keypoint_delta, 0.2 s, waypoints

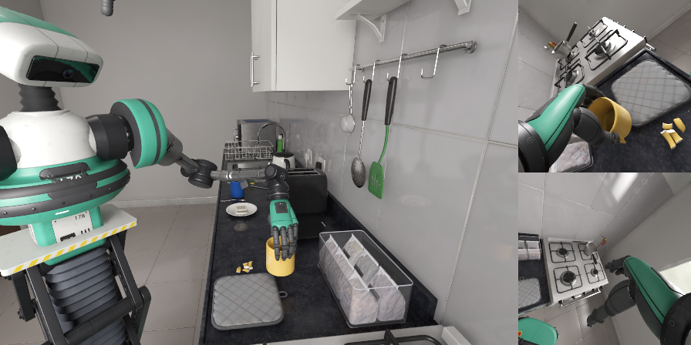R -177 -125 395, 0 100 0, 78 0 -63, 96, tips 15 -12 123, 21 106 124, 4 106 125, -13 107 122, -28 104 102. L 48 433 662, -1 100 -1, -11 1 99, 74, tips 16 -4 125, 21 -91 126, 4 -95 125, -13 -92 121, -27 -89 109. Camera 550, 0 29 96, 100 1 0

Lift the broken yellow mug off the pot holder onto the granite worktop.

R500500499 L545503581502500488499501517t500453490i499527498m500515499r501508500l500498500
